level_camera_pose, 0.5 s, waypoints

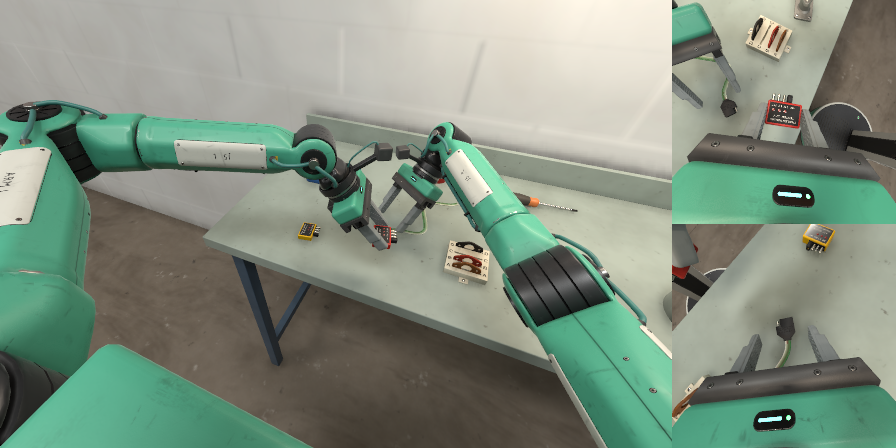R 136 492 536, -53 81 -26, -44 0 90, 69. L 87 415 409, 59 81 -8, -14 0 -99, 49. Camera 544, 0 69 72, 100 0 0
R534623384447581474456500590069 L522604352559581492486500401049

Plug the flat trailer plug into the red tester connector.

L522604352559581492486500401039
